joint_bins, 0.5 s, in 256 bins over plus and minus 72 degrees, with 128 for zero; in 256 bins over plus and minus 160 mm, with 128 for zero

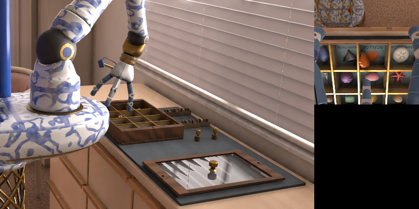R joints -19 41 22 107 -1 51 -21, 334 266 109, -37 1 -93, 47 86 -18, 142, tips 0 -82 146, 71 41 147, -71 41 147. Torso joints 539. Base. Camera -324 -1386 614, 44 86 -27, 90 -44 7

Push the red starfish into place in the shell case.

125 130 129 123 123 132 123 255 128 128 128 128 128 128 128 128 128 128 128 128 128
